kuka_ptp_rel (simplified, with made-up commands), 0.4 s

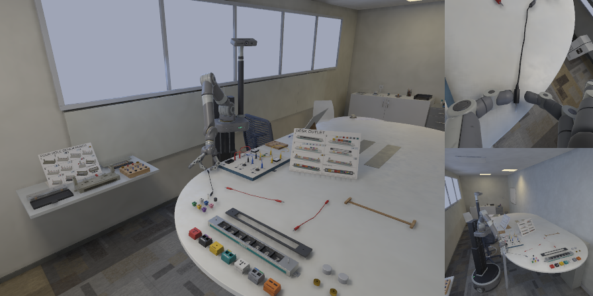R joints 43 41 19 118 16 -16 42, 638 -256 20, 58 -17 -80, 5 -97 25, 20, tips 0 -23 157, 30 124 157, 0 20 161, -30 124 157. Torso joints 974. Base. Camera 2302 -458 798, -92 17 -35, 19 98 -2

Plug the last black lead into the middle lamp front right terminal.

PTP_REL {A1 -3.52, A2 -4.01, A3 -2.67, A4 -2.08, A5 1.38, A6 6.21, A7 -1.31}
GRIP(20.5)
